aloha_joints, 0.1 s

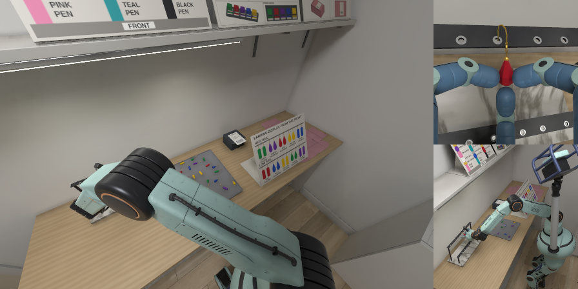R joints -42 52 79 91 -50 49, 628 339 147, 81 -25 -54, -41 -89 -20, 13, tips 0 -15 132, 13 8 132, -11 6 131. Torso joints 284. Base. Camera 42 167 739, 61 -38 -70, -53 -85 0
[-0.727, 0.899, 1.376, 1.592, -0.870, 0.852, 0.09, 0.000, -0.015, 0.132, 0.013, 0.008, 0.132, -0.011, 0.006, 0.131, 0.284, 0.000, 0.000, 0.000]

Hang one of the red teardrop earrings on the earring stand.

[-0.728, 0.906, 1.376, 1.587, -0.871, 0.861, 0.07, 0.000, -0.013, 0.130, 0.012, 0.005, 0.131, -0.012, 0.007, 0.131, 0.284, 0.000, 0.000, 0.000]
